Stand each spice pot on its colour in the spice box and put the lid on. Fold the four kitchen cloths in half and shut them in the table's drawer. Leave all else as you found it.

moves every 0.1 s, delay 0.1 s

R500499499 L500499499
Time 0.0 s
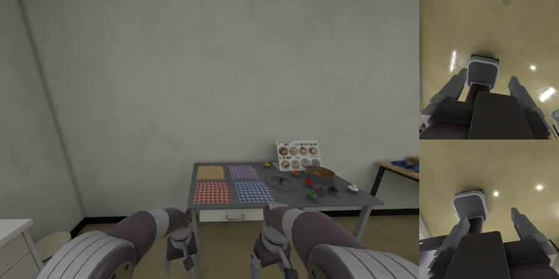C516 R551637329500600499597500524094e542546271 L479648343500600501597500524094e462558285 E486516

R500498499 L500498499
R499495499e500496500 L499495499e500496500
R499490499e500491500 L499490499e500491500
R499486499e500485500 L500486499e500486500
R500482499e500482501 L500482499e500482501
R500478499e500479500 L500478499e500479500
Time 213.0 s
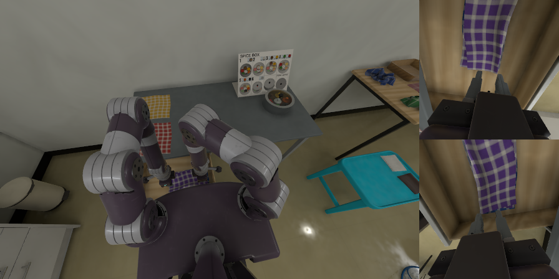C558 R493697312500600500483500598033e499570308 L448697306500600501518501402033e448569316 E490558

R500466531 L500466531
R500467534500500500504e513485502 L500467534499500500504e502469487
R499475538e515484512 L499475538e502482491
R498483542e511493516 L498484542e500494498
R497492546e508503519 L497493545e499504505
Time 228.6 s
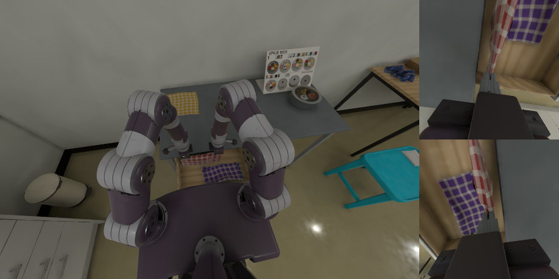C558 R514692344499600500482500598003e521569326 L469692338500600500518500402002e464569317 E490558

R501511493 L500513493
R502509491 L501511489
R503508488 L502509486
R503507486 L502508484
R503506485 L502509484
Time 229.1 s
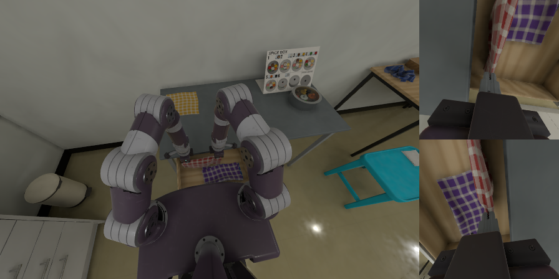C558 R515698339499600500482500598003e520572327 L469698334500600500518500402002e466573318 E490558

R503506485500500499500 L502509484
R503507485 L502509484
R503508485 L502510485
R503508485 L502511486
R503508486 L501511486
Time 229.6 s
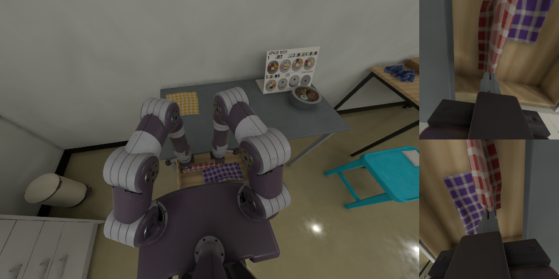C558 R516702332500600500482500598003e518576326 L471703326500600500518500402002e469577319 E490558

R503508486 L501510486
R503508485 L502510485
R502508485 L502511485
R502508486 L502511485
R503508486500500500500 L501511485
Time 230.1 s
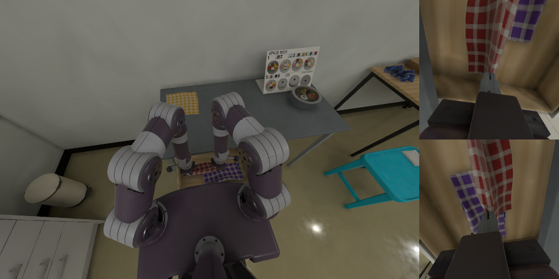C558 R517706325500600500482500598003e516580326 L472709320500600500518500402002e472583319 E490558

R503508486 L501511486
R503508486 L502510486
R503508486 L502510486
R503508486 L501511485
R503508487 L501511485
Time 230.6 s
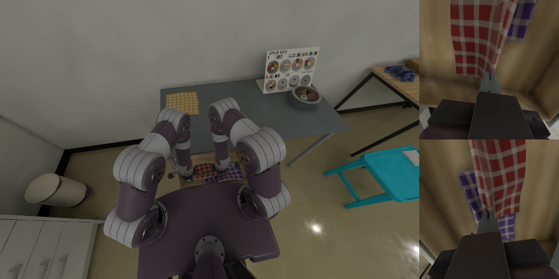C558 R518711319500600500482500598003e514585326 L473715313500600500518500402002e476589319 E490558

R502507488 L501509487
R502506489 L501508488
R502504491 L500506490
R502503494 L500504493
L500502496
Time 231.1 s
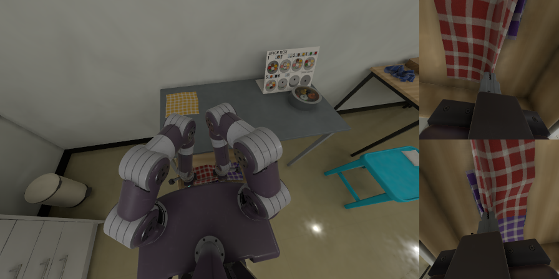C558 R519714313500600500482500598003e512589325 L474719308501600501518500402002e479594319 E490558

Re493504512 Le506503507
Re493503511 Le504502508
hold
hold
hold
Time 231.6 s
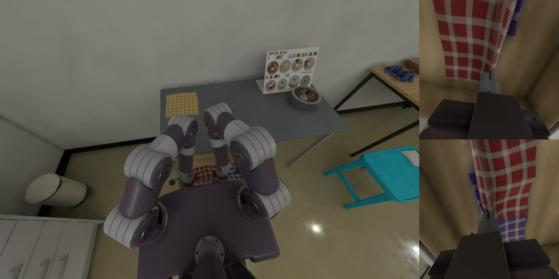C558 R519716313500600500482500598003e511591328 L474720308501600500518500402002e480596320 E490558

R501499496500500500506 L499500495500500501510
R501499493500500500512 L500500492499500501513
R501500492 L501500492
R501500493 L501499493500500500500
R501499495 L500499495e501500495
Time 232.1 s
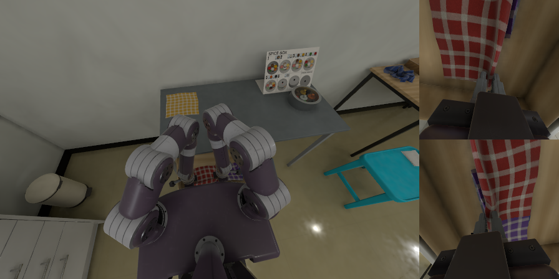C558 R520716311500600500482500598015e510592327 L474721305500600500518500402015e482596320 E490558

Le498498491
R500499499500500500508e500499501 L500500498500500500507e497498491
R500500497 L501499497
R501500493500500500507 L501500494500500500508
R501500492 L501499492
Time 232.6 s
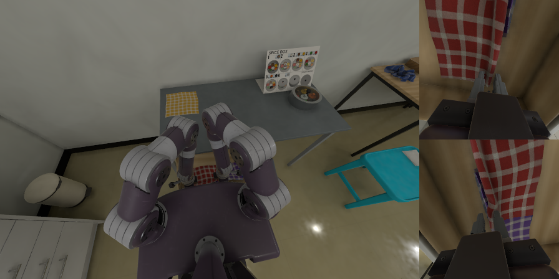C558 R520714309500600500482500598030e509590327 L475719304500600500518500402030e482594316 E490558

R502499492 L501499492
R501495495 L501494495
R500490497 L501487497
R500483498 L500478499
R500478500 L500472501
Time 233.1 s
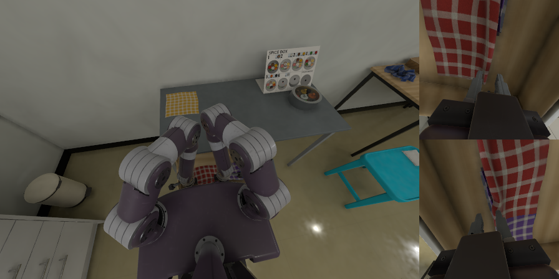C558 R520711307500600500482500598030e509587325 L475715301500600500518500402030e482589314 E490558

R499475505 L499469505
R498475509 L498469509
R497478511 L498472511
R498482511 L498476510
R498486509 L499481509
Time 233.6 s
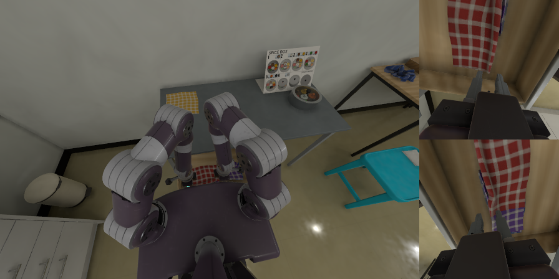C558 R520699311499600500482500598030e513573323 L474700305500600500518500402030e477573311 E490558

R499489507 L499486506
L499492503
hold
hold
hold
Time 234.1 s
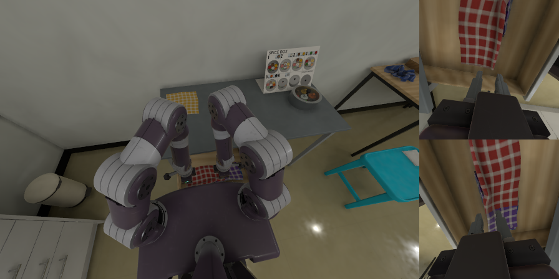C558 R520696313500600500482500598030e515570322 L474695308500600500518500402030e475569310 E490558

R497493506 L498494506
R494487514 L495487514
R490480523 L491480523
R487475529 L488475530
R486472533e505486494 L487473534e480478502
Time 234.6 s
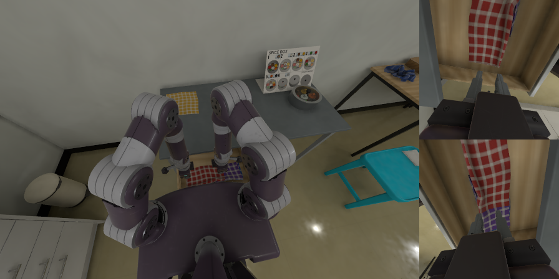C558 R516688322500600500482500598030e517562319 L470688317500600500518500402030e468562308 E490558

R485472536500500500496e510481490 L486473536500500500496e481481501
R484477539e507489493 L484478539
R483482540501500501495 L482483540501500501495
R481488542 L481488543502500501500
R480493543502500501495 L480494544502500500495
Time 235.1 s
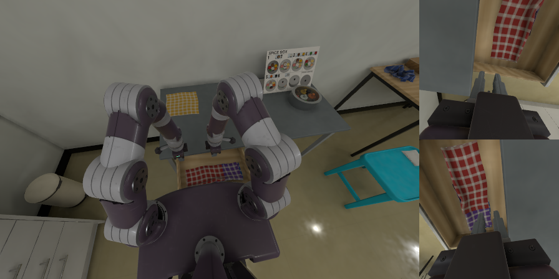C558 R507679343499600500482499598021e520557318 L462678337500600501518501402021e459557310 E490558

R480496544 L479496545503500500500
R480496544502500501495 L479497544503500501495
R480497544503500501500 L480497545503500501500
R481498544504500501497 L481498545503500501497
R482500545506500502500 L481500546506500501500
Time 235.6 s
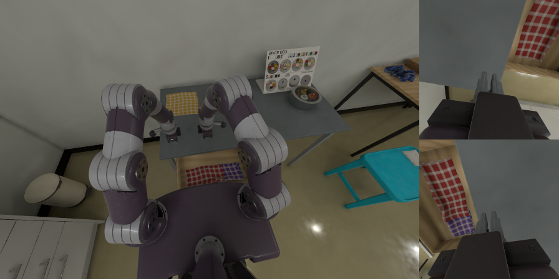C558 R497677366498600504482496598006e517565326 L451676361500600504517504402006e451563317 E490558

R483502547509500504494 L482503547510500501493
R484505548512500506500 L483506548514500502500
R485507548515501506500 L484508549516499502500
R485508549516501506500 L484508550516499503500
R485507550516500507500 L485508550517500503500
